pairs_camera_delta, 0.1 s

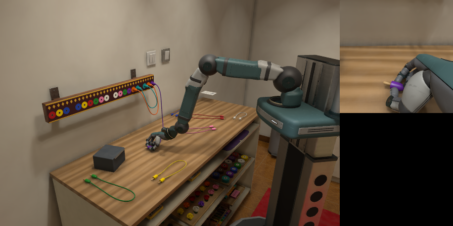R -120 201 1398, -55 83 -2, -52 -33 79, 4, tips 17 33 106, 19 59 108, 7 44 68. Base. Camera 1506, 0 -93 -37

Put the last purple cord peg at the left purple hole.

position x=+2 y=-42 z=-19 rotation rx=+0.6 ry=-0.1 rz=-1.1 grip=-4 thumb thumb_x=+1 thumb_y=+10 thumb_z=-5 index index_x=+2 index_y=-11 index_z=-6 middle middle_x=+0 middle_y=+0 middle_z=-2 | base forward=+0 left=+0 turn_left=+0.0
